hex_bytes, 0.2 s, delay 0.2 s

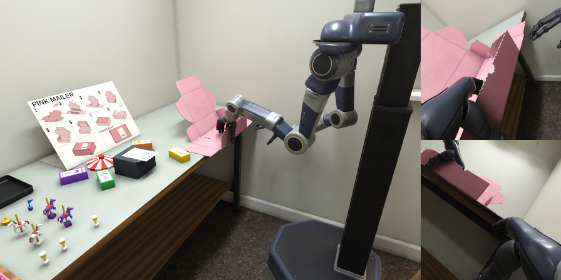R 292 625 1460, -78 61 13, -61 -79 10, 96, tips 15 -12 123, 21 105 124, 4 106 125, -12 107 122, -28 104 102. L 82 531 1244, -3 100 6, 26 7 -96, 96, tips 16 8 123, 21 -106 124, 4 -107 125, -12 -107 122, -28 -103 103. Base. Camera 1324, -1 41 91, 100 2 0

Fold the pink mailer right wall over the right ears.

7C08E67557FB7EE8140008008008008008008008008008008008008008008008007FE7FC802800800800212800800800800800800800800800800800800800800800800800800
